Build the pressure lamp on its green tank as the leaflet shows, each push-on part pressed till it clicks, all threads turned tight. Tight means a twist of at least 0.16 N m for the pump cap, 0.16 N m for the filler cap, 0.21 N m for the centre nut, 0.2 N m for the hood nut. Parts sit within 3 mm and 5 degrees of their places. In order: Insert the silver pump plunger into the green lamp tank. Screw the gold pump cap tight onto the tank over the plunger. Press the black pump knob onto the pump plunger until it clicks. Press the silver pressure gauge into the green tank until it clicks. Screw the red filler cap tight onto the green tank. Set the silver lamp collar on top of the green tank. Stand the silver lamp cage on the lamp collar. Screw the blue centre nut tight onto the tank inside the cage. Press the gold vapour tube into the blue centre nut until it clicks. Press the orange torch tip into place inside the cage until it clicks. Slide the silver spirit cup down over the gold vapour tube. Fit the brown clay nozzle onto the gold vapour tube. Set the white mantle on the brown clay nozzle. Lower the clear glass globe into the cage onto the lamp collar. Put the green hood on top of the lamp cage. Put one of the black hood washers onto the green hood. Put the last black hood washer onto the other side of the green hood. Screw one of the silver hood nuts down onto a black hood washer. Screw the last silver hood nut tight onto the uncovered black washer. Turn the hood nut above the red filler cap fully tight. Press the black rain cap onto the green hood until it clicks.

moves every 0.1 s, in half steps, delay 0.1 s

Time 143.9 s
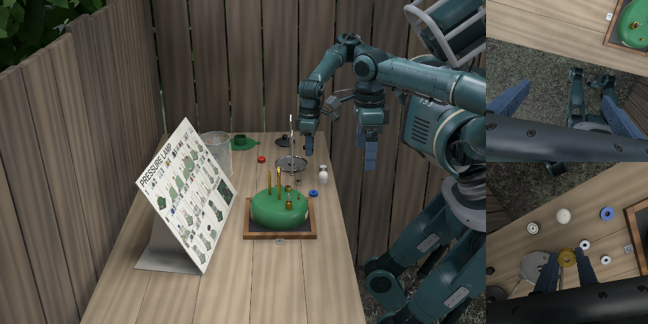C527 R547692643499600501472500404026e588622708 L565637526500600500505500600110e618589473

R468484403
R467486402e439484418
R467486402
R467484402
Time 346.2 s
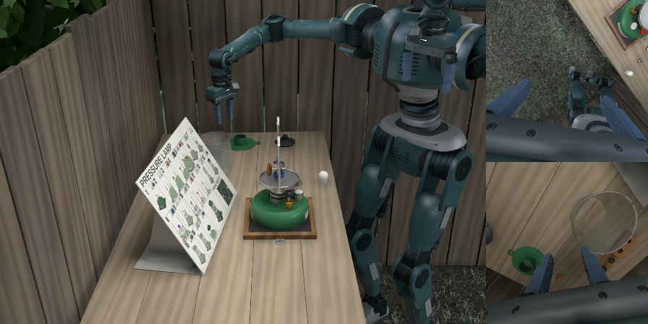C527 R477676681500600500430500428043e526610738 L608608562500600500446500584110e682560550

R461546594502502501500
R460546592502502501500
R460546592500502500500
R460546592500502500500
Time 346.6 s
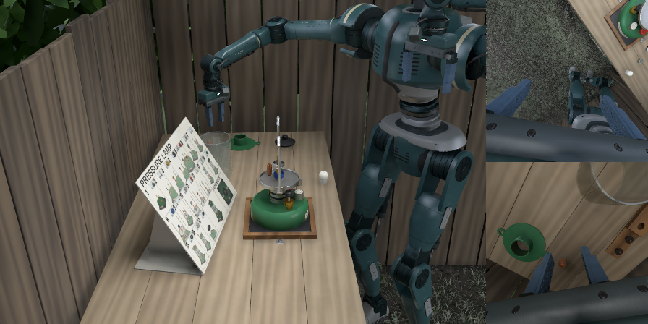C527 R467687704500600500429500430043e529614743 L608608562500600500446500584110e682560550

R462546586500502500500
R473550562
R485554536
R493556515
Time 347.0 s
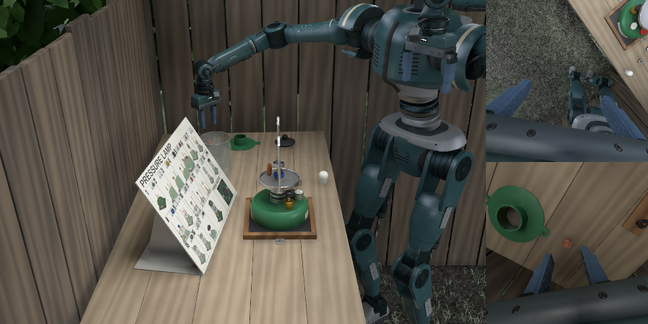C527 R460698720501600500428500430043e528619740 L608608562500600500446500584110e682560550

R498552503
R500532500
R500510500502502501500
hold
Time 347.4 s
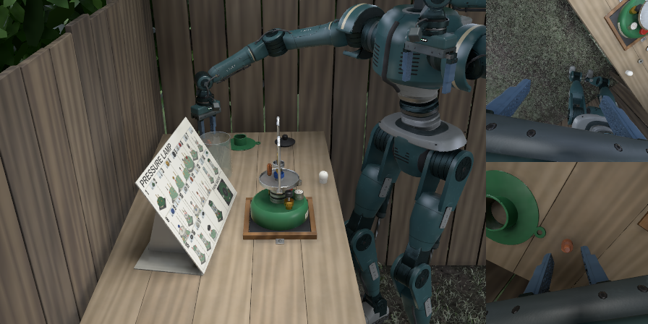C527 R460707721501600500428500430043e527622737 L608608562500600500446500584110e682560550

hold
R501524498500500500488
R501548498
R501550498
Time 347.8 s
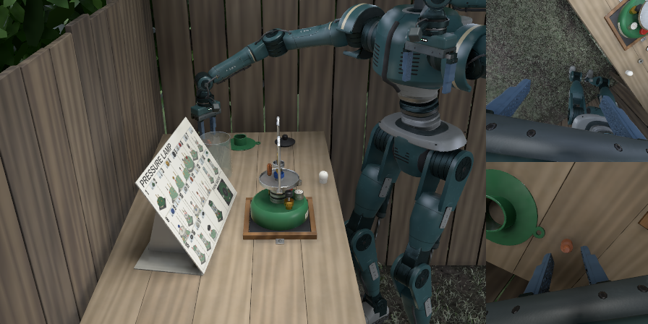C527 R460708721500600501428500431043e527623736 L608608562500600500446500584110e682560550

R500534500
R500516500
hold
hold
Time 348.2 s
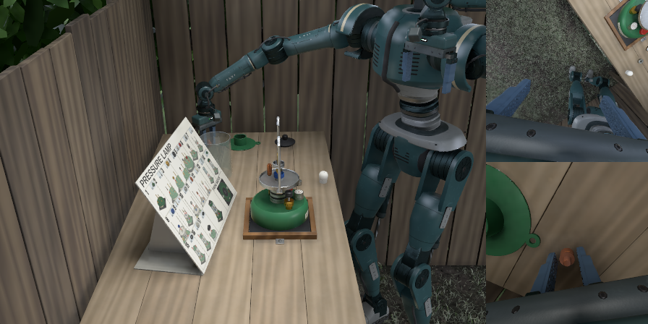C527 R460717721500600500428500431031e526628732 L608608562500600500446500584110e682560550

R500500500500500500479
hold
hold
hold
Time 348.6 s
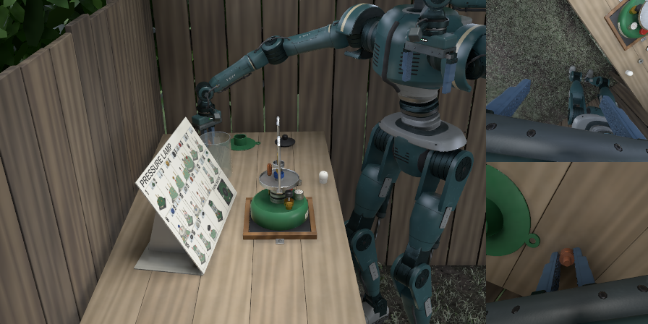C527 R460717721500600500428500431021e526628732 L608608562500600500446500584110e682560550

hold
hold
R500468500
R500432497e503452535
R502406491
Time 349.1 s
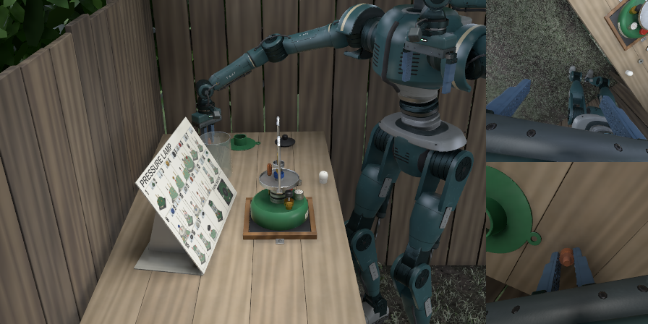C527 R459710721500600501428500431021e527623736 L608608562500600500446500584110e682560550

R505402476
R509412449
R513428424
R515438411
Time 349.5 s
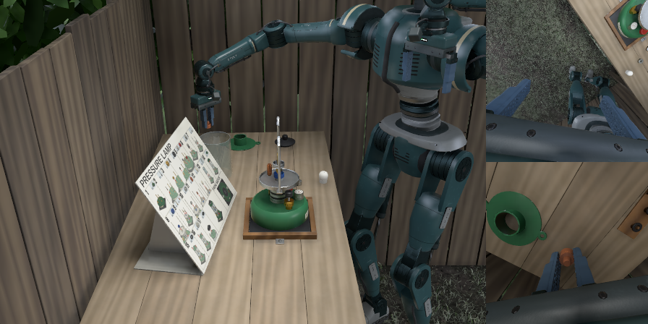C527 R461692713500600501428500431021e528616741 L608608562500600500446500584110e682560550

R516444407
R517448405
R517448405
R517446405
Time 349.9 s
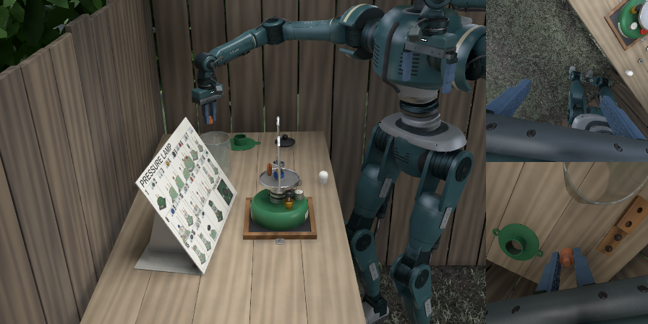C527 R465679691500600501428500431021e525611735 L608608562500600500446500584110e682560550

R517446405
R519450406e479478451
R520450405
R523452404
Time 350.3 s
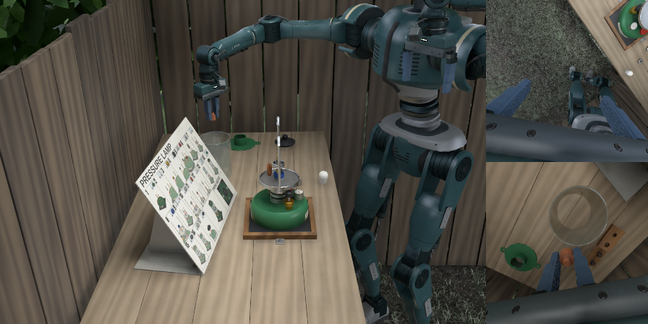C527 R470667670500600501428500431021e521607725 L608608562500600500446500584110e682559550

R528454403
R532456406
R536456407
R542460406
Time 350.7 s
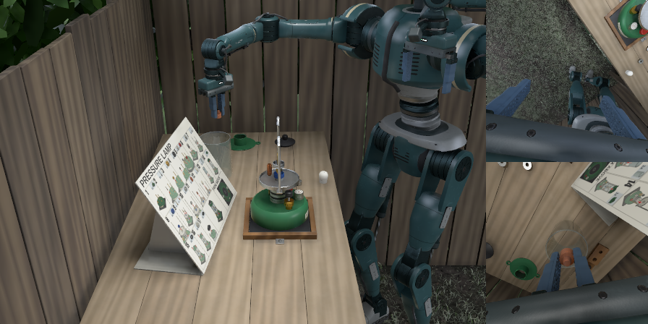C527 R476658652499600501428500431021e518604716 L608608562500600500446500584110e682559550

R544464406
R549468409
R554470410
R556472410e505480431
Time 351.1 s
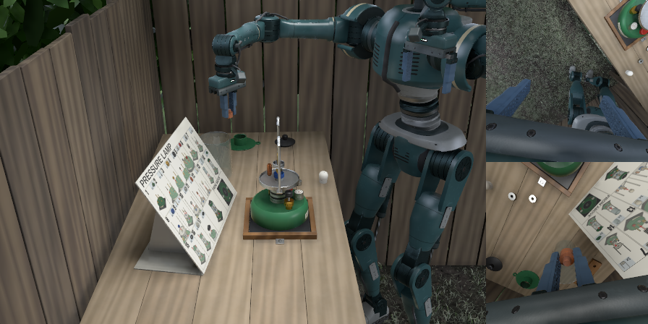C527 R486651632500600501428500431021e517601702 L608608562500600500446500584110e682559550

R560476412e510478434
R561478413
R564478413
R564480413
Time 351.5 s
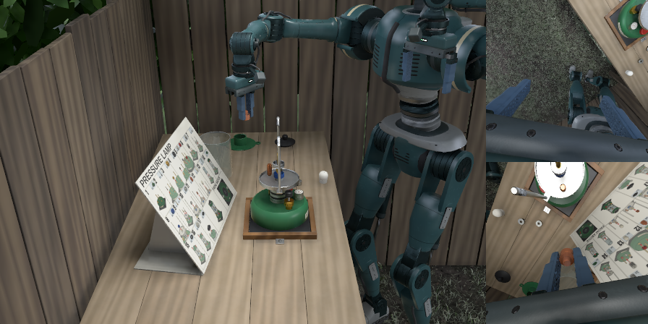C527 R500645613500600501428500431021e519597687 L608608562500600500446500584110e682560550

R564480413
R567482413
R563492417
R549530436
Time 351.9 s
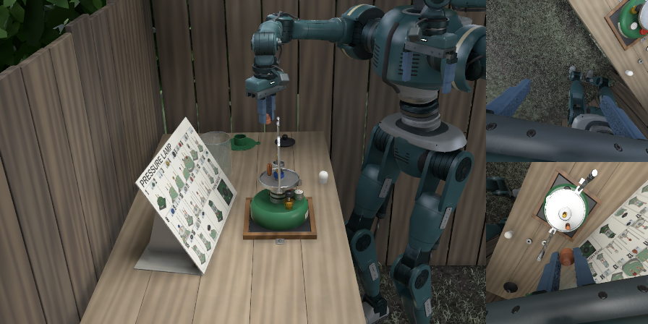C527 R514642594500600501428500431021e525595670 L608608562500600500446500584110e682560550

R529570459
R512584481
R504570495
R502540501
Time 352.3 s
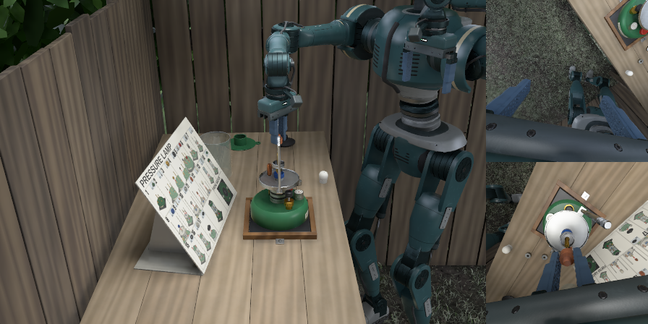C527 R520655587500600501428500431021e530600661 L608608562500600500446500584110e682560550

R500514500
hold
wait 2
R499502502
R499506502498500499500
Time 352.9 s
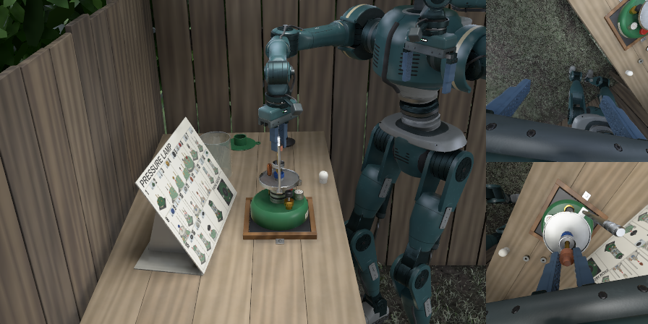C527 R520659587500600500428500431021e529603661 L608608562500600500446500584110e682560550

R499508502
R500508500
R500510500
R500512500
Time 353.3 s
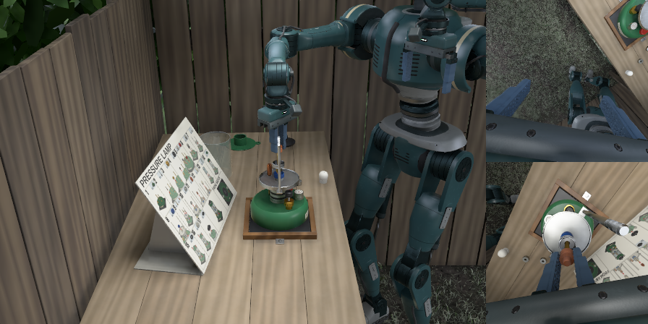C527 R520660587500600500428500431021e529604662 L608608562500600500446500584110e682560550

R500510500
R500510500
R500510500
R500510500
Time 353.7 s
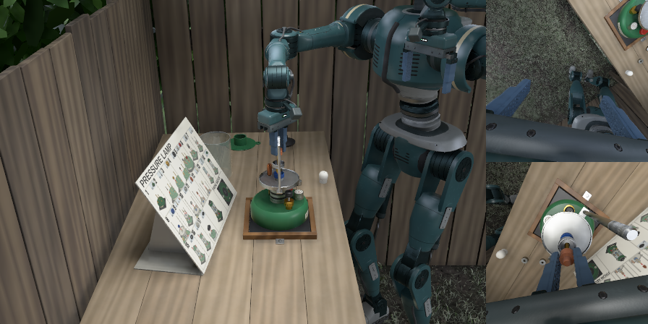C527 R520662587500600499428500431021e529605662 L608608562500600500446500584110e682560550

hold
hold
hold
R500500500500500500510
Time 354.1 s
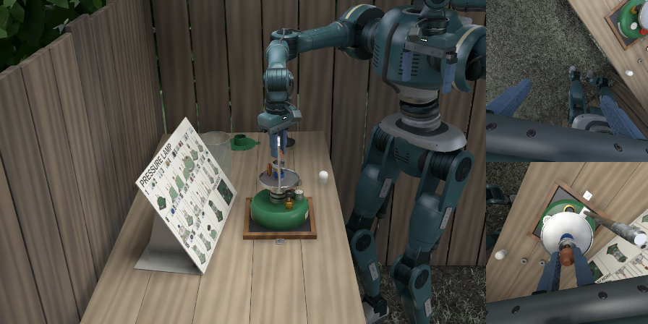C527 R520664587500600500428500431021e529606662 L608608562500600500446500584110e682560550

hold
hold
hold
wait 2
R500466500
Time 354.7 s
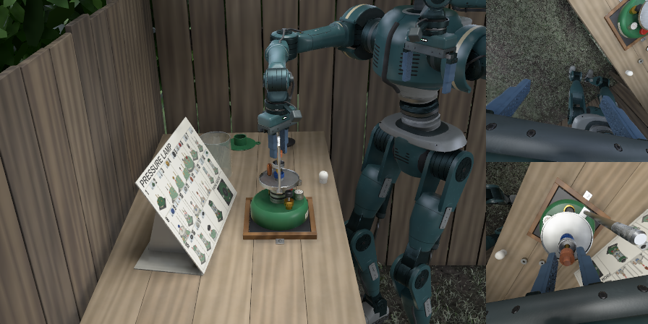C527 R520664587500600500428500431031e529606662 L608608562500600500446500584110e682560550

R504436501
R527432513
R555452527500500500521
R576486538
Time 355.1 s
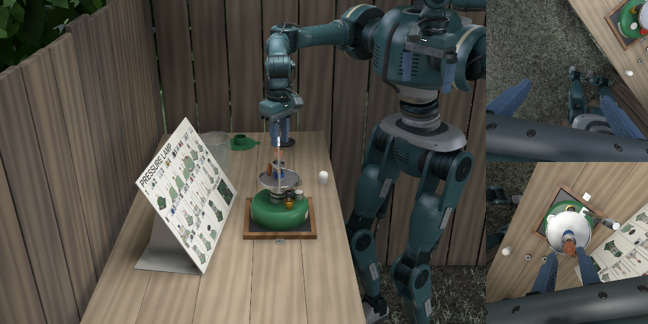C527 R522654588500600499428500431031e528600664 L608608562500600500446500584110e682560550

R587518544
R589536548
R588542552
R579552558
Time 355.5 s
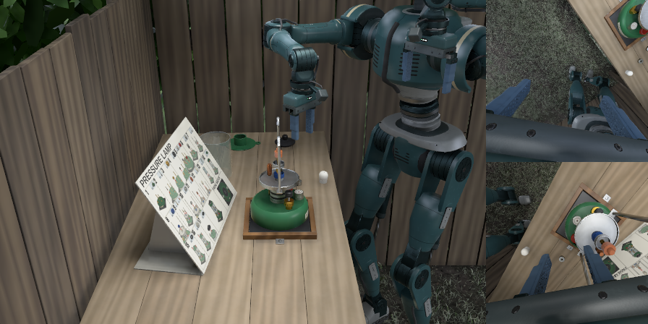C527 R540655597500600499428499431052e524600672 L608608562500600500446500584110e682560550

R564560564
R549568570
R535572572
R523576573
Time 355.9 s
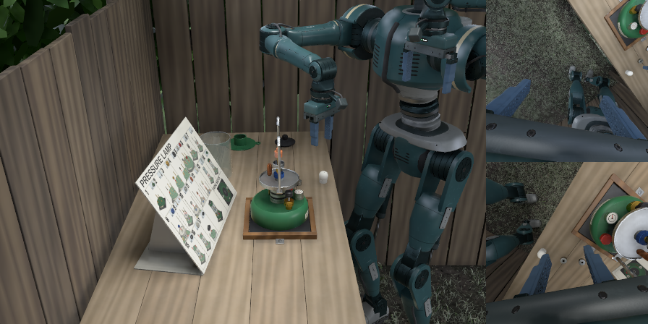C527 R555669613500600499428499431052e520608682 L608608562500600500446500584110e682560550

R516578575502500501500
R513578575e492534554
R513578575e496532552
R511576574
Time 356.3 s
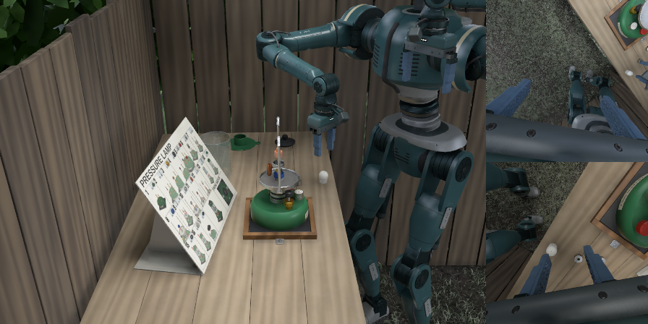C527 R558683627499600499428499431052e519614690 L608608562500600500446500584110e682560550

R512572567
R509564544
R504554521
R500532507
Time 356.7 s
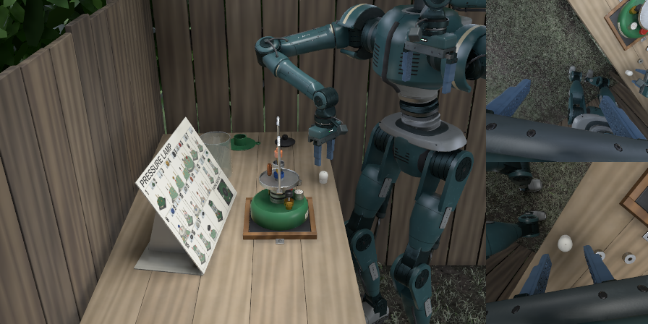C527 R560699640500600499428499431052e519621700 L608608562500600500446500584110e682560550

hold
R500500500
hold
hold
hold
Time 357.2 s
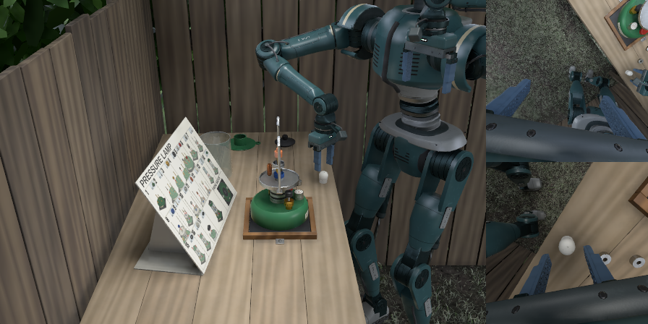C527 R560703641500600499428499431052e519624700 L608608562500600500446500584110e682560550

hold
R500498497
hold
R498500499
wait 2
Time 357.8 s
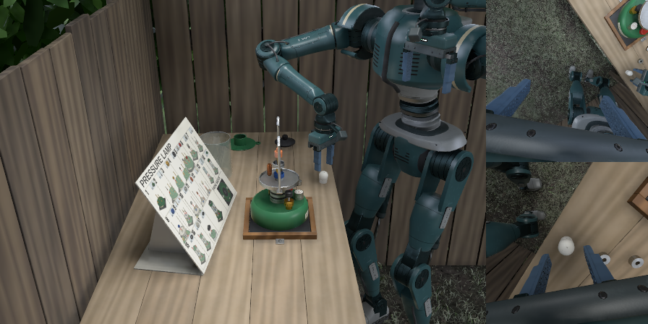C527 R560703641500600499428499431052e519624700 L608608562500600500446500584110e682560550

R502518501
R502536501500500500487
R502544501
R500540500
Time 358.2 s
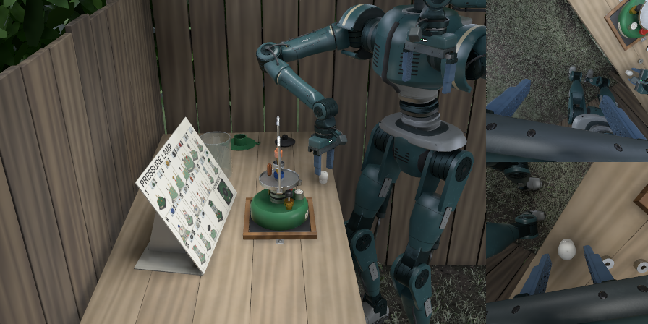C527 R560708641500600499428499431047e520626700 L608608562500600500446500584110e682560550

R500532500
R500522500
R500512500
hold
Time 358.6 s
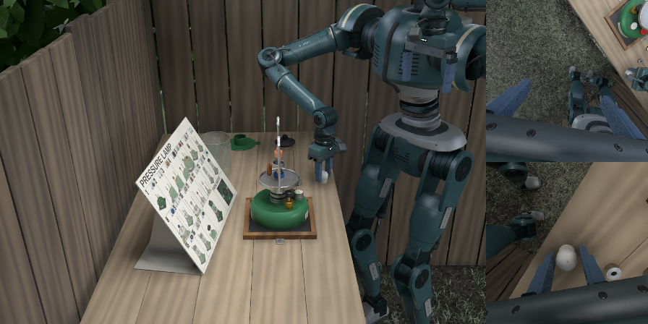C527 R560714641500600499428499431039e521630699 L608608562500600500446500584110e682560550

hold
R500498500500500500487
hold
hold
R500500500
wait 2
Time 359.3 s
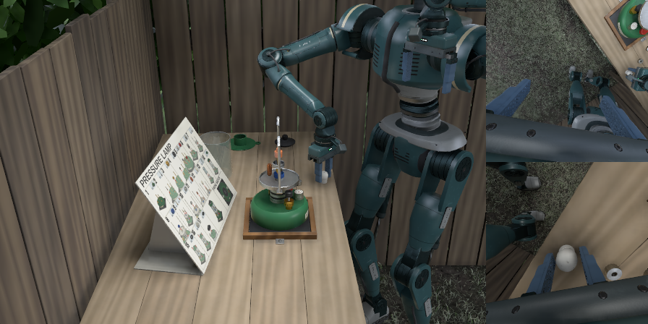C527 R560714641500600499428499431039e521630699 L608608562500600500446500584110e682560550

hold
hold
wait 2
R500468500
R498432499e489460504
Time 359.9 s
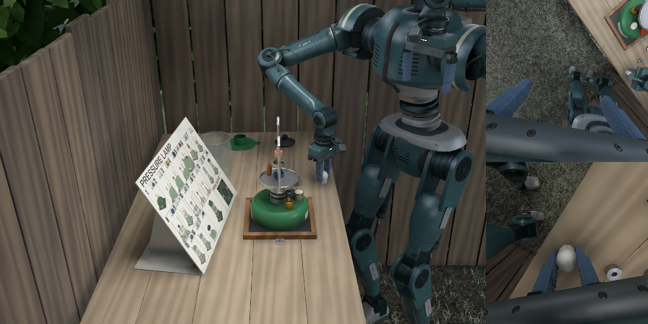C527 R560714641500600499428499431029e521630699 L608608562500600500446500584110e682560550

R495408494e486446505
R490400487e488442503
R478404473e492442491
R467410457
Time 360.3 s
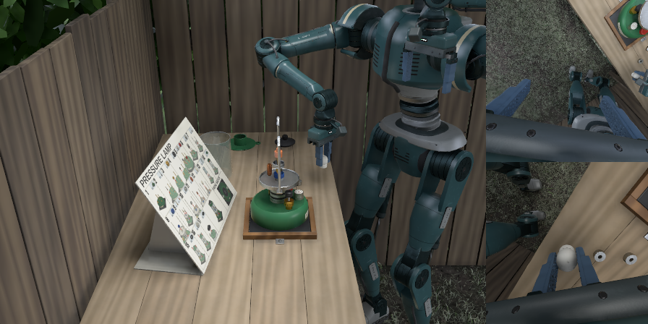C527 R559696640499600499428499431029e518620700 L608608562500600500446500584110e682560550

R460416447
R458420443
R455422440
R455424440
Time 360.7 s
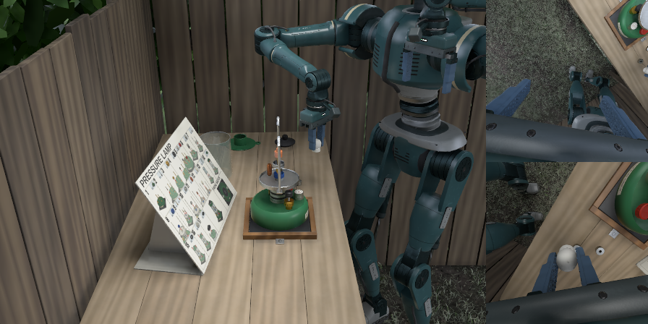C527 R551678629499600499428499431029e518609696 L608608562500600500446500584110e682560550

R452428438
R448432433
R446440429
R444450425
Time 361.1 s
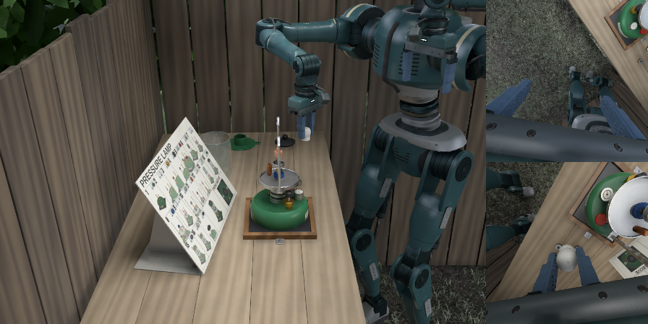C527 R541662616500600500428500431029e519602688 L608608562500600500446500584110e682560550

R440460421
R439468418
R438472420
R443480426
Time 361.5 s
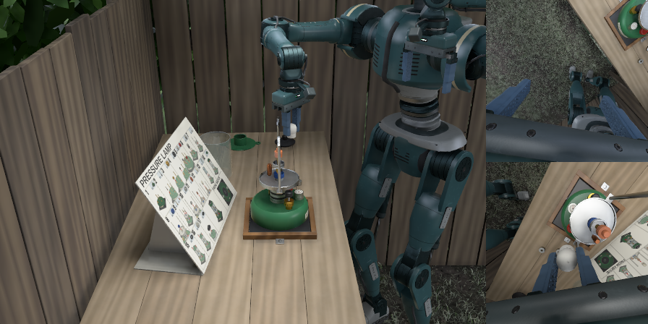C527 R528653599500600500428500431029e523599674 L608608562500600500446500584110e682560550

R460502450
R478522473
R489522491
hold
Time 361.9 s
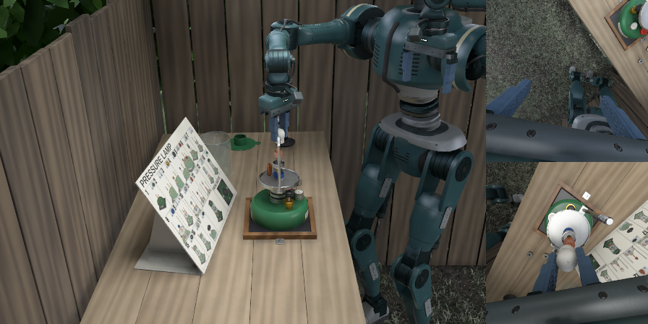C527 R520652587500600500428500431029e529599662 L608608562500600500446500584110e682560550

R500502500499500502500
hold
hold
R500502500502500501500
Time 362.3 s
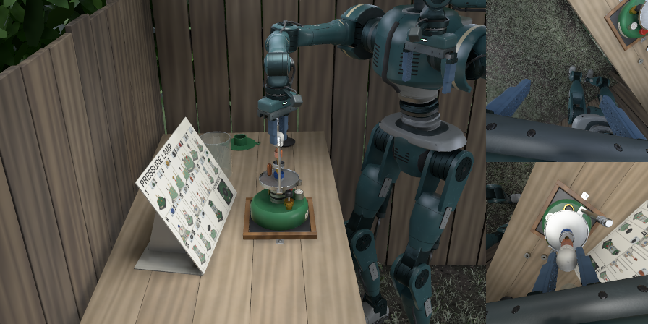C527 R520653587499600500428499431029e529600662 L608608562500600500446500584110e682560550

R500506500
R500508500
R500510500499500502500
R500510500
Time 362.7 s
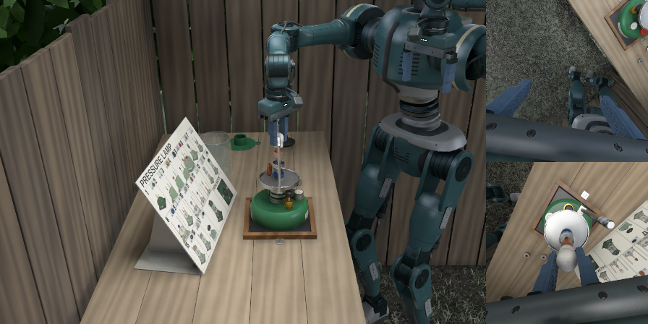C527 R520654587499600501428499431029e529600662 L608608562500600500446500584110e682560550

R500510500
R500510500
R500510500
R500510500
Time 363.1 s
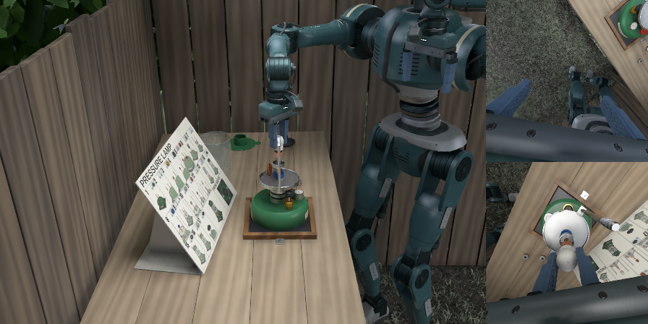C527 R520657587498600500428498431029e529601662 L608608562500600500446500584110e682560550

R500508500
R500506500
hold
hold
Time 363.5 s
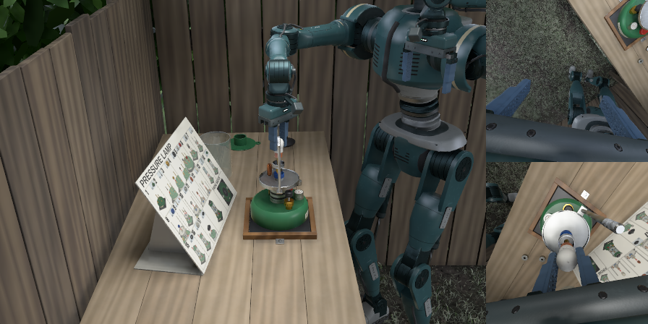C527 R520658587498600500428498431029e529602662 L608608562500600500446500584110e682560550

R500502500501500498510
hold
R500500500500500500500
hold
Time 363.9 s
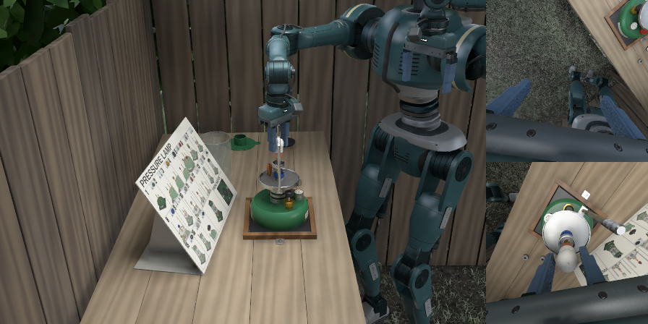C527 R520658587499600500428499431039e529602662 L608608562500600500446500584110e682560550

hold
hold
R500468500
R498438503
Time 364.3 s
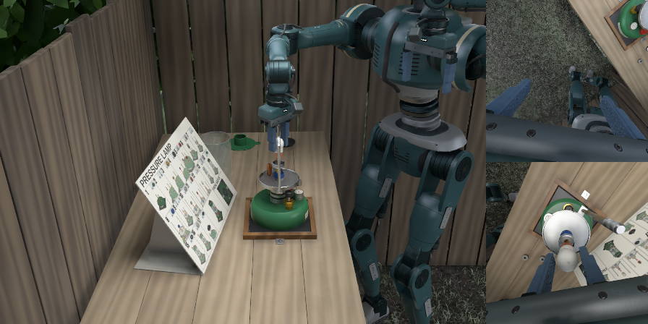C527 R520658587498600500428499431039e529602662 L608608562500600500446500584110e682560550

R485426516500502500500
R470436535500504500486
R453474555500508500500
R439514569500510500500
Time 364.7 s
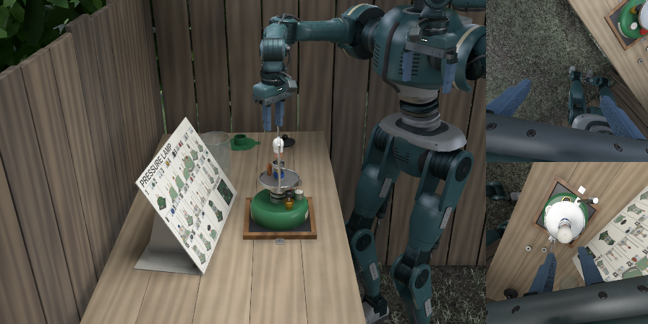C527 R515644592498600500426498432031e528595665 L608608562500600500446500584110e682560550

R435534576501510498500
R435534576501508498500
R437536575500508500500
R437536575500510500500e482512559
